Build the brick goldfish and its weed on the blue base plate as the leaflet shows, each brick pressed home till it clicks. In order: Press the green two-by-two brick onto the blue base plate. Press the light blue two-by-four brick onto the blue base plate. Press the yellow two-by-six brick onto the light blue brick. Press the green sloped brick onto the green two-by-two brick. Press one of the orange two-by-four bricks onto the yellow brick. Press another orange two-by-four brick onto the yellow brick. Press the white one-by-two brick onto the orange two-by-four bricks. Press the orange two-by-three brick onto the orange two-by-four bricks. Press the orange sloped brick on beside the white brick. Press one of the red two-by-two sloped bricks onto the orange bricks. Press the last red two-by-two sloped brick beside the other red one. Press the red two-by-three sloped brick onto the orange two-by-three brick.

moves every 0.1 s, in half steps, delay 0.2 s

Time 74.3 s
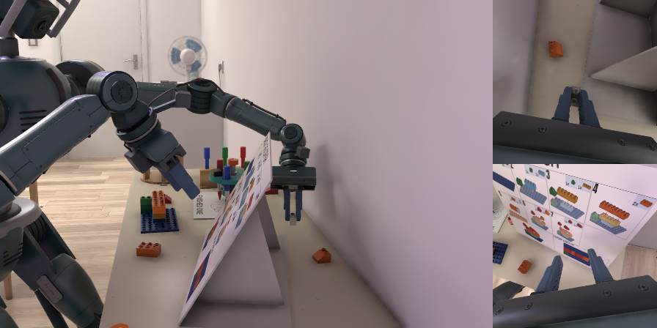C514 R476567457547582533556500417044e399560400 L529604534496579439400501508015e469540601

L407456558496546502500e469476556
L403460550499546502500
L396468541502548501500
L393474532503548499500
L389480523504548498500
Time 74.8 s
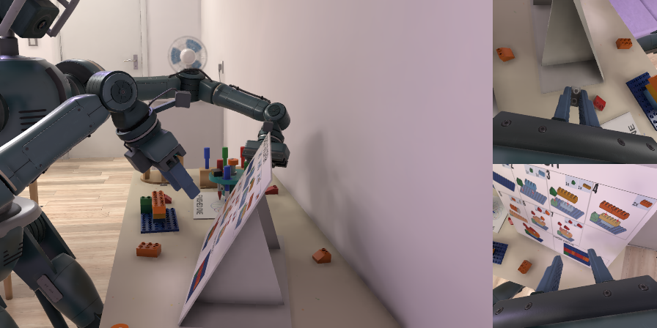C514 R476567457547582533556500417044e399560400 L505592550472577443411501546015e460534619

L386484516504548498500e471484531
L387486512506548499500
L386488509506548499500
L386488509504546498500
L389492511502546497500
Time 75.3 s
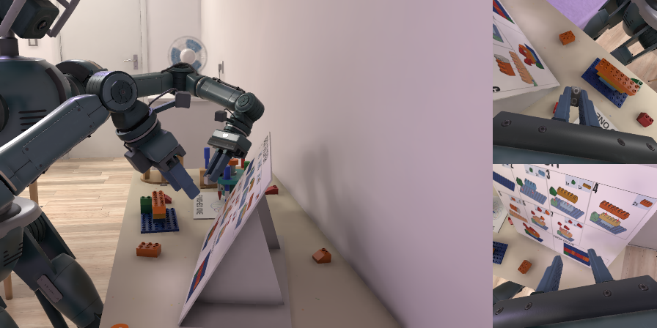C514 R476567457547582533556500417044e399560400 L473587555451580465442500582015e451531630

L396500508502544497500
L406510507501540498500
L430524506500530500500e499500502
L455534505500518500500
L477534502500510500500
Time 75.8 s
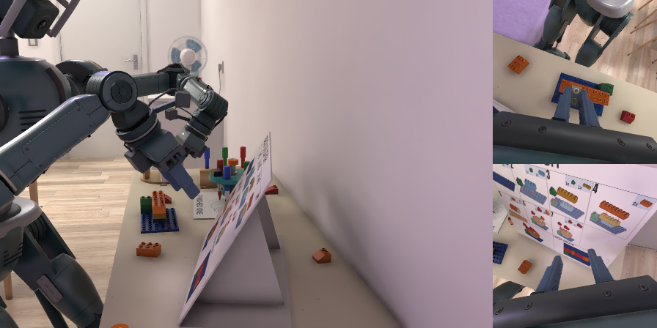C514 R476567457547582533556500417044e399560400 L449588557445582485474500596015e447532633

L491526499
L498514499
hold
hold
hold
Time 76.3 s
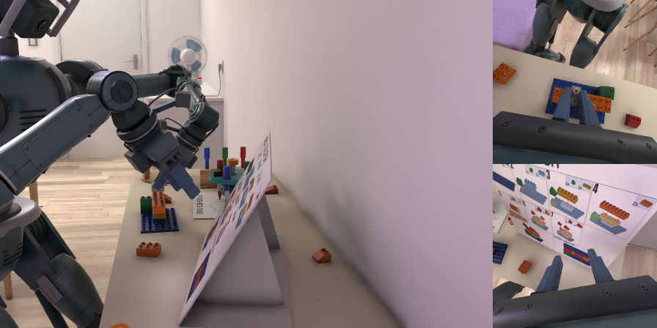C514 R476567457547582533556500417044e399560400 L444594557444582488480500598015e448533632

L502512501508498495500
L503522502513498491500
L502526501513500491500
L500522500511500493500
L500516500
L500510500
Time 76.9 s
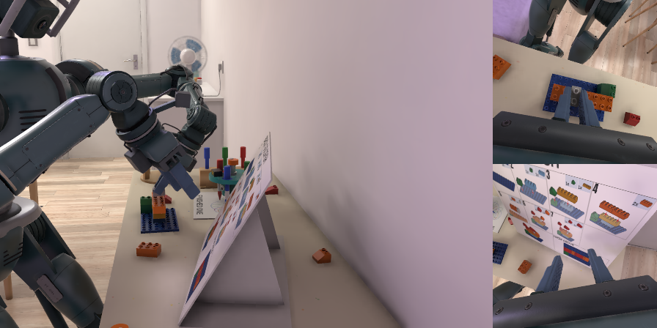C514 R476567457547582532556500417044e399560400 L445599557449586494479494598015e451533630

L499506497
L496504495
L498504496493500503500
L500506500489500507500
L502508501487500509500
